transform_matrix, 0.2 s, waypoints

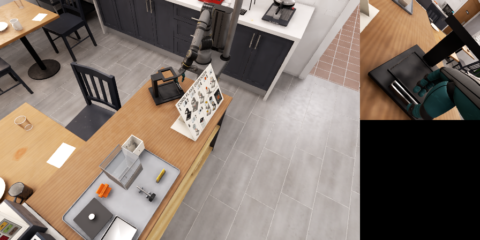R 438 -11 947, -3 5 -100, 81 -58 -6, 23, tips 13 21 104, 20 55 105, 5 58 105. Base. Camera 1387 509 1991, -51 -27 -82, -49 87 2
matrix: 0.581 0.813 -0.031 0.438 0.814 -0.579 0.052 -0.011 0.025 -0.055 -0.998 0.947; gripper: 0.023; thumb: 0.013 0.021 0.104; index: 0.020 0.055 0.105; middle: 0.005 0.058 0.105
base: 0.000 0.000 0.000

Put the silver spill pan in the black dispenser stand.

matrix: 0.581 0.813 -0.031 0.438 0.813 -0.579 0.051 -0.011 0.024 -0.055 -0.998 0.947; gripper: 0.024; thumb: 0.014 0.021 0.104; index: 0.020 0.058 0.105
